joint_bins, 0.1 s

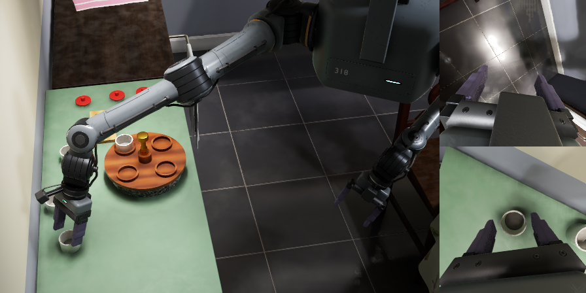R joints 89 23 129 42 48 11 37, 607 -645 916, 32 -13 -94, -40 -92 0, 68. L joints -52 5 -25 127 -1 -55 11, 161 34 789, 26 -38 -89, -15 -92 35, 94. Torso joints 469. Base. Camera 1464 86 2193, -69 -25 -68, -34 94 0

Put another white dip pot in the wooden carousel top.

124 130 131 122 126 129 129 185 128 128 128 128 128 128 128 255 129 128 128 128
